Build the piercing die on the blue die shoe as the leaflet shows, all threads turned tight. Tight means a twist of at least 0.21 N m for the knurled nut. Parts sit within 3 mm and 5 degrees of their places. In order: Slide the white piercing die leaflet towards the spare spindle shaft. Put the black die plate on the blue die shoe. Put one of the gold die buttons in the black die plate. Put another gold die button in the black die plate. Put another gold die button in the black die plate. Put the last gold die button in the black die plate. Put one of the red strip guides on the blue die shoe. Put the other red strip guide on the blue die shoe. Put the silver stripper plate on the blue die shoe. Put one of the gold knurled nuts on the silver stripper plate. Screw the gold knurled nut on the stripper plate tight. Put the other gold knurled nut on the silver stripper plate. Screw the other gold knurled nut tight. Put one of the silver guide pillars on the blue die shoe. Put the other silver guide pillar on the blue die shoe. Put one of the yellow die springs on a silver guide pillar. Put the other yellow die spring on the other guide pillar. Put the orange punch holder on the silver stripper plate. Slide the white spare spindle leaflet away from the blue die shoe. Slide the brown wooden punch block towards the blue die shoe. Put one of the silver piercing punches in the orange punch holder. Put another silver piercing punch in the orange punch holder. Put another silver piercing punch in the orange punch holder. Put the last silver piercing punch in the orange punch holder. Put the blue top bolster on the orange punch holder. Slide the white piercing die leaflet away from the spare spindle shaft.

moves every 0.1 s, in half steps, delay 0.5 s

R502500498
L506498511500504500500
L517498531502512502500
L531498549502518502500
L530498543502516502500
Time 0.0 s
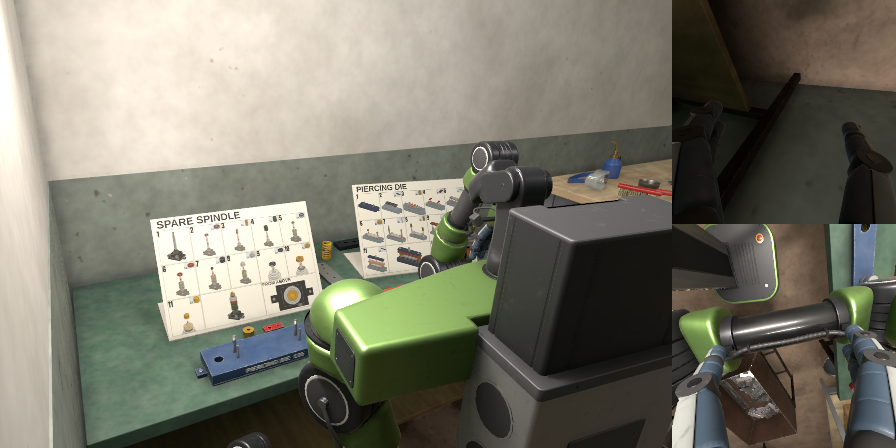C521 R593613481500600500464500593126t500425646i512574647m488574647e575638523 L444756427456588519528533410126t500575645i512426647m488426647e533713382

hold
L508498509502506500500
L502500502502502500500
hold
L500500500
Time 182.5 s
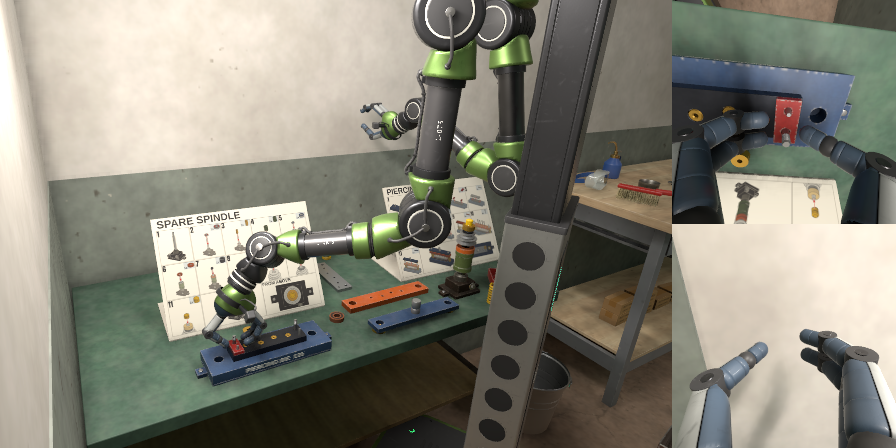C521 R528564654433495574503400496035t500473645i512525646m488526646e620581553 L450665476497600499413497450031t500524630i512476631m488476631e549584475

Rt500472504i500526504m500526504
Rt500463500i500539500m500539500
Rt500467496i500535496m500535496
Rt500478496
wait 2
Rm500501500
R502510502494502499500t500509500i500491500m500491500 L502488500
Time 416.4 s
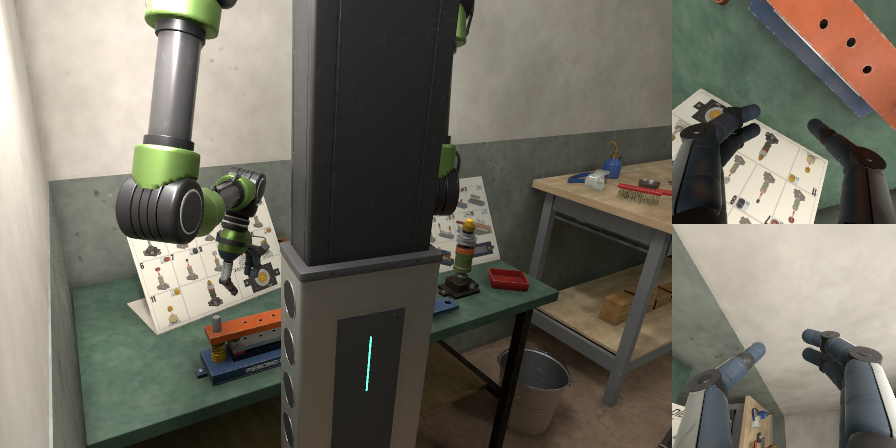C521 R538552611492495600501400496040t500471645i512528646m488528646e549569474 L449637502508597525453526416051t500535646i512466647m488466646e437564420

L453438577499568513500
L455436579496568511500
L459436576496568509500
L461438576493568508500
L460440572493568508500
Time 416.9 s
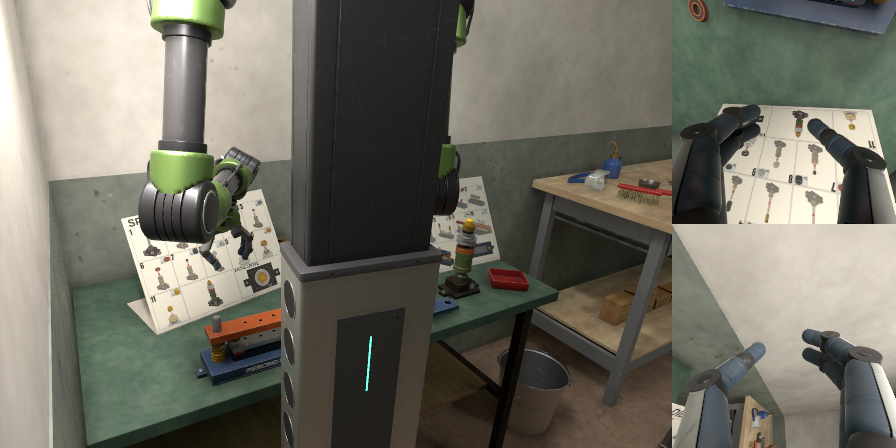C521 R538552611492495600501400496040t500471645i512528646m488528646e549569474 L439629516510597522416520449051t500535646i512466647m488466646e442567426

L460442572493570508500
L458444570496570509500
L453444569496568511500
L449446568497568513500
L445448569497568515500
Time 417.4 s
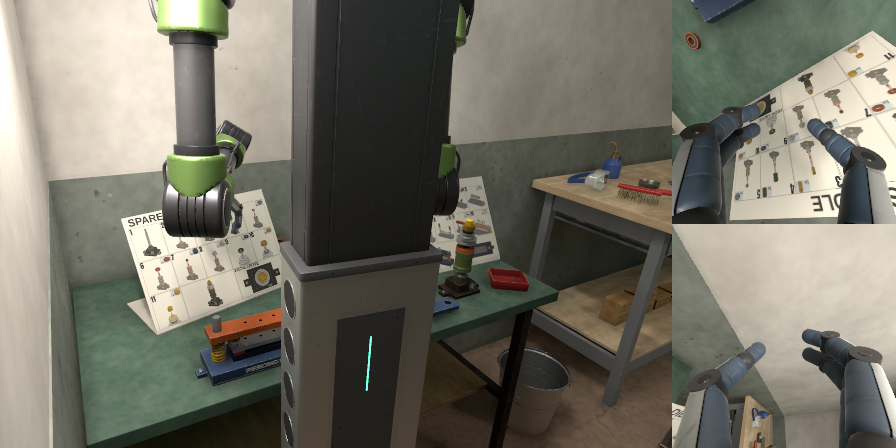C521 R538552611492496600501400496040t500471645i512528646m488528646e549569474 L431616533513598512401514495051t500535646i512466647m488466646e445570440

L441456570497568517500
L441468568500562518500
L452494553501548516500
L469518535502532510500
L485524515
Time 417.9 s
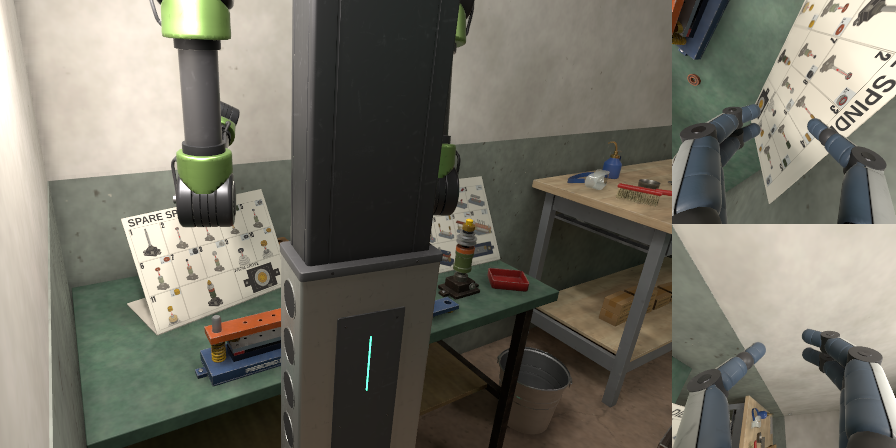C521 R538552611492496600501400496040t500471645i512528646m488528646e549569474 L422604548510599502410508542051t500535646i512466647m488466646e445572455

hold
L500506498502502502500
hold
hold
hold
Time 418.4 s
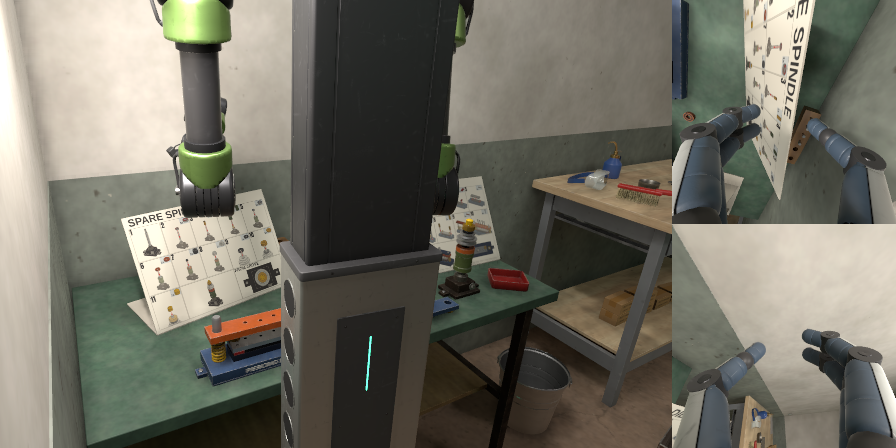C521 R538552611492496600501400496040t500471645i512528646m488528646e549569474 L412602560501600499430501572051t500535646i512466647m488466646e442571466

L500516500
L498536500500498500500
L500550498
L500550498
L500542498
